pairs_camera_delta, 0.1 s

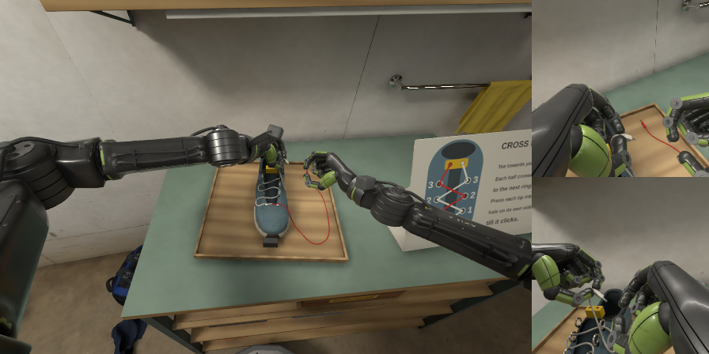R 98 -12 590, -82 15 56, 9 -92 39, 3, tips 17 34 106, 18 60 108, 6 44 74, -10 40 66, -22 39 59. L 51 -44 609, 56 52 65, -11 82 -57, 0, tips 17 -38 106, 19 -54 109, 6 -45 62, -10 -42 56, -22 -42 51. Base. Camera 573, 0 -71 -71

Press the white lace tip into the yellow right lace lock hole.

R: position x=-2 y=+6 z=-2 rotation rx=+1.4 ry=+2.4 rz=-2.4 grip=-1 thumb thumb_x=+0 thumb_y=+0 thumb_z=+0 index index_x=-1 index_y=+0 index_z=+1 middle middle_x=+0 middle_y=+0 middle_z=+0 ring ring_x=+0 ring_y=+0 ring_z=+0 little little_x=+0 little_y=+0 little_z=+0 | L: position x=-9 y=-3 z=+5 rotation rx=-1.1 ry=-8.2 rz=+4.6 thumb thumb_x=+4 thumb_y=-20 thumb_z=-14 index index_x=+4 index_y=+21 index_z=-16 middle middle_x=+0 middle_y=+1 middle_z=+1 ring ring_x=+0 ring_y=+1 ring_z=+0 little little_x=+0 little_y=+0 little_z=+0 | base forward=+0 left=+0 turn_left=+0.0
